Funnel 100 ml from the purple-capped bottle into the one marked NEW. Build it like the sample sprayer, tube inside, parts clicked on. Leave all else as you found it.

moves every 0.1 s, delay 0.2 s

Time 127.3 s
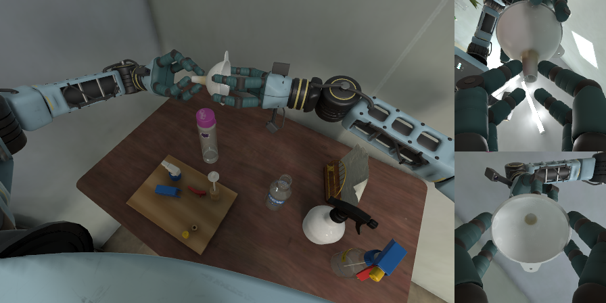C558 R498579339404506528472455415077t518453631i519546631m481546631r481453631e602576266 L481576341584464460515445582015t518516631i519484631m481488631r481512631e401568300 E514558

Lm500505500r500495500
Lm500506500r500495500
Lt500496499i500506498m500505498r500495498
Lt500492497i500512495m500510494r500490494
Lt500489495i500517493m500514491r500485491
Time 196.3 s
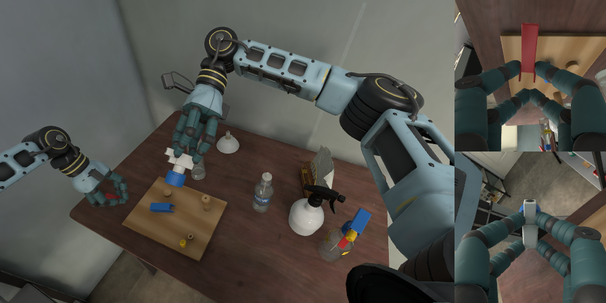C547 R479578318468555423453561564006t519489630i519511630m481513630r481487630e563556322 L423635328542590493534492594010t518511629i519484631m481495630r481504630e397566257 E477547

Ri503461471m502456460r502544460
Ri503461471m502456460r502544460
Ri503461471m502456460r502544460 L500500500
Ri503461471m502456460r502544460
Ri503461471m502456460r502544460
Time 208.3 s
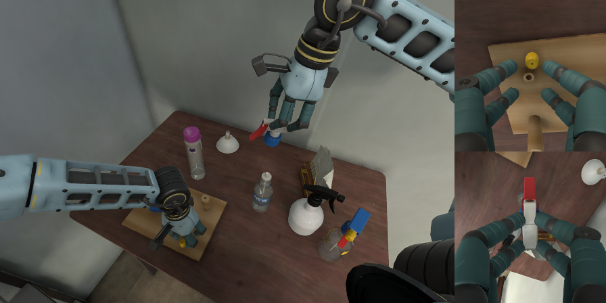C547 R527572334485598508496491600006t518489630i519511630m481513630r481487630e600546302 L471648307500600499413501549026t518521631i519479632m481479631r481521631e418547272 E477547

Ri503462471m502456459r502544459
Ri503462471m502456459r502544458
Ri503462471m502456459r502544458
Ri503462471m502456459r502544459
Ri503462471m502456459r502544459
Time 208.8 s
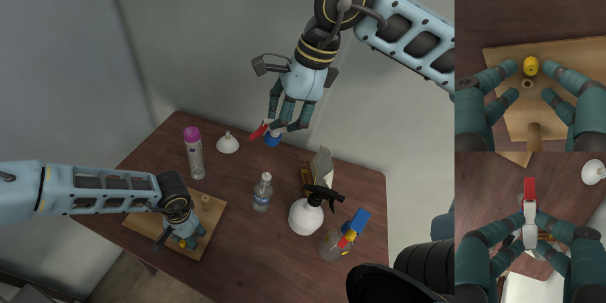C547 R527572334485598508496491600006t518489630i519511630m481513630r481487630e600546302 L471651307500600499413501549026t518521631i519479632m481479631r481521631e419550273 E477547

Ri503462471m502456459r502544459
Ri503462471m502456459r502544459
Ri503462471m502456459r502544459
Ri503462471m502456459r502544459
Ri503462471m502456459r502544459
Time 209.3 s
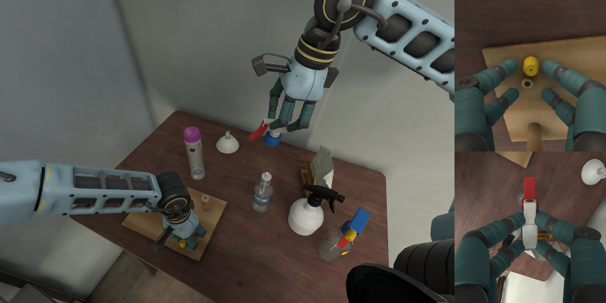C547 R527572334485598508496491600006t518489630i519511630m481513630r481487630e600546302 L471651307500600499413501549026t518521631i519479632m481479631r481521631e419550273 E477547

Ri503462471m502456459r502544459
Ri503462471m502456459r502544459
Ri503462471m502456459r502544458
Ri503462471m502456459r502544458
Ri503462471m502456459r502544459 Lt500496500i500505500m500504500r500496500
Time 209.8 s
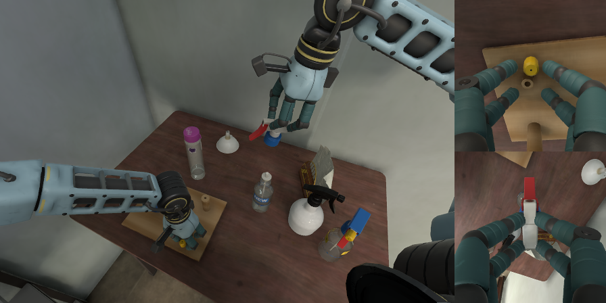C547 R527572334485598508496491600006t518489630i519511630m481513630r481487630e600546302 L471651307500600499413501549026t518521631i519479632m481479631r481521631e419550273 E477547

Ri503462471m502456459r502544459 Lt500494500i500506500m500506500r500494500
Ri503462471m502456459r502544459 Lt500494500i500506500m500506500
Ri503462471m502456459r502544459 Lt500494500i500506500m500506500r500494500
Ri503462471m502456458r502544458 Lt500494500i500506500m500506500r500494500
Ri503462471m502456458r502544458 Lt500499500i500502500m500506500r500494500
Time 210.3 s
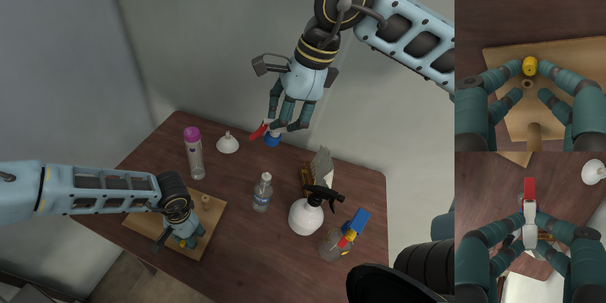C547 R527572334485598508496491600006t518489630i519511630m481513630r481487630e600546302 L471651307500600499413501549015t518515632i519484632m481484631r481516631e419550273 E477547

Ri503462471m502456459r502544458 L499500499t500500499i500501499m500506500r500494500
Ri503462471m502456459r502544458 Lm500506500r500494500
Ri503462471m502456459r502544458 Lm500506500r500494500
Ri503462471m502456459r502544459 Lt500494498i500509497m500506497r500494497
Ri503462471m502456459r502544459 Lt500482492i500528486m500523486r500477486
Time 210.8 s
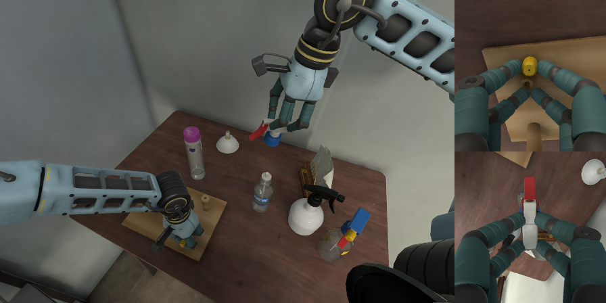C547 R527572334485598508496491600006t518489630i519511630m481513630r481487630e600546302 L470651307500600499413501549014t518514631i519484632m481492632r481508631e419550273 E477547

Ri503462471m502456459r502544459 Lt500471483i500542471m500536470r500464470
Ri503462471m502456459r502544458 Lt500468479i500546463m500540463r500460463
Ri503462471m502456459r502544458 Lr500461464
Ri503462471m502456459r502544459 Lt500470481
Ri503462471m502456459r502544459
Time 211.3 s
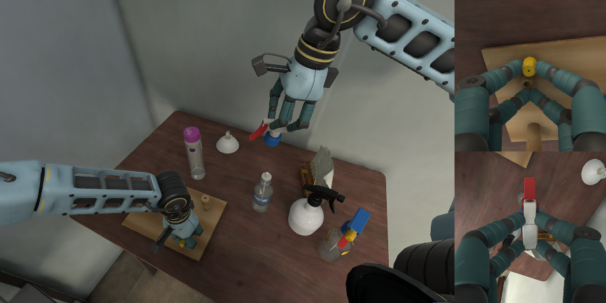C547 R527572334485598508496491600006t518489630i519511630m481513630r481487630e600546302 L470651307500600499413501549009t518511630i519486631m481496630r481505630e419550273 E477547

Ri503462471m502456459r502544458
Ri503462471m502456459r502544458
Ri503462471m502456459r502544458
R496500497498500501500i503462471m502456459r502544459 L499496498
R490502494494500503500i503462471m502456459r502544459 L499487498
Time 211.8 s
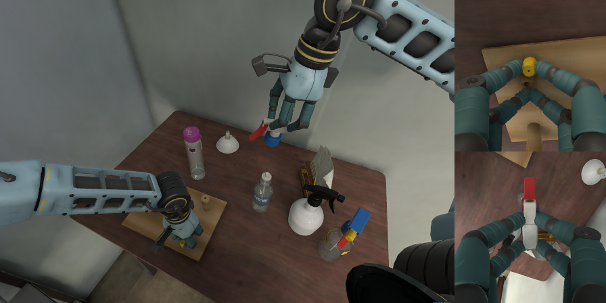C547 R527572334485598508496491600006t518489630i519511630m481513630r481487630e600546302 L470651307500600499413501549009t518511630i519486631m481496630r481505630e419550273 E477547

R482505491489500505500i503462471m502456459r502544458 L499472500500501498500
R476508488482500507500i503462471m502456459r502544458 L499452504498502492500
R473510486477499509500i503462471m502456459r502544458 L498435508496503485500
R473510486474499510500i503462471m502456459r502544459 L497425513493505476500
R474509487473499511500i503462471m502456459r502544459 L496422517492507468500
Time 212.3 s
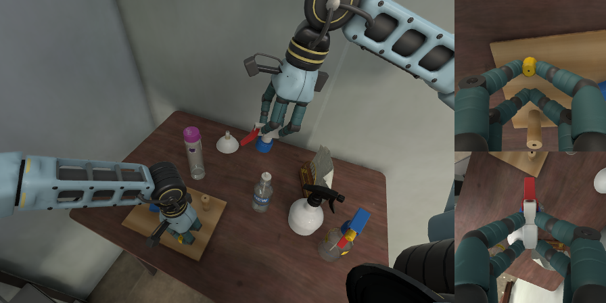C547 R521573332479598495496504600006t518489630i519511630m481513630r481487630e598546304 L470642307504600498414504550009t518511630i519486631m481496630r481505630e416546271 E477547

R475509488473500510500i503462471m502456459r502544458 L496424520492508463500
R476509488473500510500i503462471m502456459r502544458e488507510 L496427521492508460500
R477509488473500510500i503462471m502456459r502544458 L496429521493508459500
R477509488473499510500i503462471m502456459r502544459 L496430521494507458500
R477509488473499509500i503462471m502456459r502544459 L497429522494506458500
